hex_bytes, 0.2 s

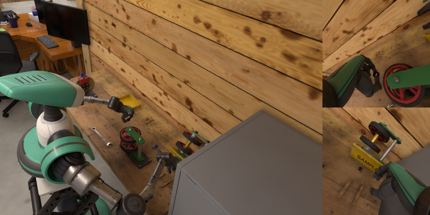R 148 1098 836, -3 100 0, 77 2 64, 30, tips 15 24 125, 24 69 125, 7 69 125, -10 40 66, -21 39 59. L -136 1005 1131, -1 100 1, -56 1 -83, 6, tips 17 -32 106, 18 -61 108, 6 -45 63, -10 -43 56, -22 -41 51. Base. Camera 1218, 5 62 79, 100 -7 0

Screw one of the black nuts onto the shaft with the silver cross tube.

800800800800800800AFD800800800800800800800800800800800800800800800A3A8FD77B80D7FE8F5FFF8008008007FE7F4809800800800800800800800800800800800800
